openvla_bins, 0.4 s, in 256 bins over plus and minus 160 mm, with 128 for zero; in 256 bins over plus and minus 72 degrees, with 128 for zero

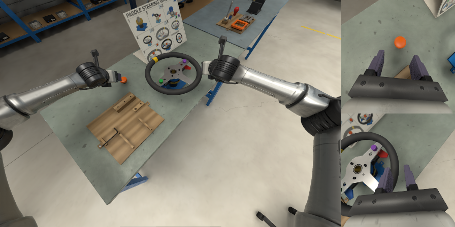R 181 -231 563, -8 -41 91, 100 -8 4, 29. L -311 -194 611, -1 -26 97, 100 -2 1, 62. Base. Head 0 63. Camera 565, 0 -45 -89

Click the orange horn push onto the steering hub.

178 178 96 119 127 123 79 133 96 175 130 124 120 169 128 128 128 128 128
